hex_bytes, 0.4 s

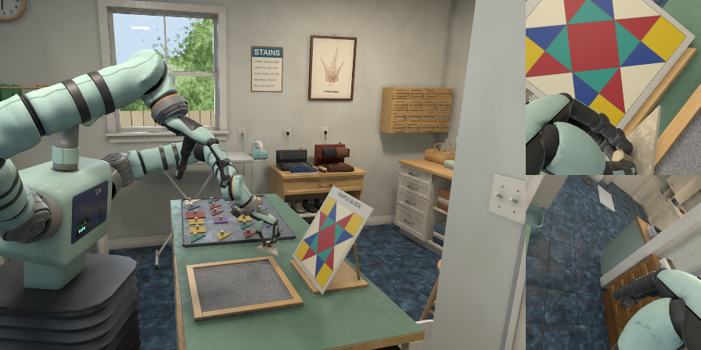R -108 160 654, 0 100 0, 91 0 -42, 81, tips 13 -10 103, 18 89 104, 3 90 105. L 22 469 1078, 4 100 -1, -99 4 -11, 6, tips 13 -28 104, 20 -46 105, 5 -49 105. Base. Camera 1447, 0 23 97, 100 -1 0

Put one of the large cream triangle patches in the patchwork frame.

7F2805804800800800000800800800800800800800800800BDC80C95082D7F7637F2B800800800800800800800800800800800800
